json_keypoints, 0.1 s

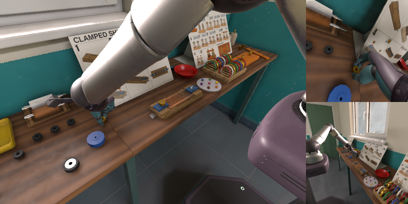R 560 336 17, 0 0 -100, 87 -49 0, 20, tips 16 31 124, 23 66 125, 6 66 125, -10 40 63, -21 40 57. Base. Camera 125 452 446, 59 -50 -64, -63 -77 2
{"arm": {"points": [559.5, 335.8, 137.1, 542.0, 345.5, 17.0, 577.4, 325.9, 17.1], "thumb": [15.6, 30.7, 123.5], "index": [23.2, 66.1, 124.9], "middle": [5.8, 66.3, 125.1], "ring": [-9.7, 40.0, 63.1], "little": [-21.2, 39.6, 56.9]}, "base": [0.0, 0.0, 0.000]}

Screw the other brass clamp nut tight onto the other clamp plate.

{"arm": {"points": [558.0, 330.2, 170.1, 546.6, 335.6, 50.1, 569.5, 324.5, 50.1], "thumb": [15.6, 36.7, 122.1], "index": [22.7, 63.1, 124.2], "middle": [5.8, 60.7, 123.3], "ring": [-9.7, 40.0, 61.1], "little": [-20.2, 40.1, 54.9]}, "base": [-0.1, 0.0, 0.000]}
